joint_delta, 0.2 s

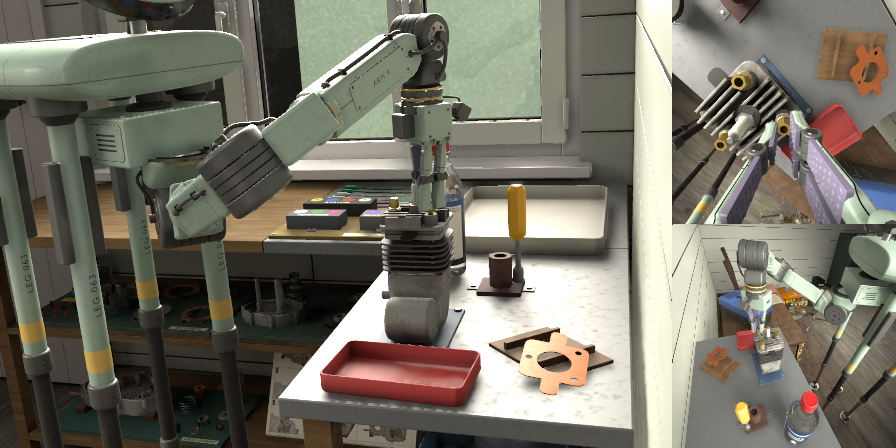R joints 29 107 -61 107 116 -111 -162, 582 194 235, 0 0 -100, 94 -34 0, 12. Torso joints 615. Base. Camera 1313 -813 536, -65 71 -26, 75 66 -8

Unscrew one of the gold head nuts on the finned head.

R508516492499511513588515 B500500500
